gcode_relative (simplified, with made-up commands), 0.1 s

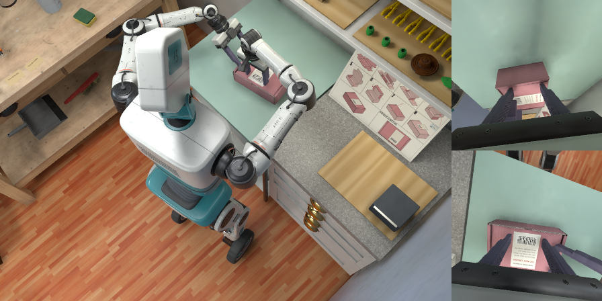R 491 15 91, 8 -1 -100, 4 100 0, 80. L 543 105 82, 0 -63 -77, 100 -4 4, 70. Base. Camera -258 -545 1530, 26 30 -92, 58 -81 -10

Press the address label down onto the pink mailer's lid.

T1 G91 G1 X1.5 Y0.1 Z0.0 A-0.1 B-0.4 C0.0 S53.9
T2 G91 G1 X0.0 Y0.0 Z0.0 A0.0 B0.0 C0.0 S69.9
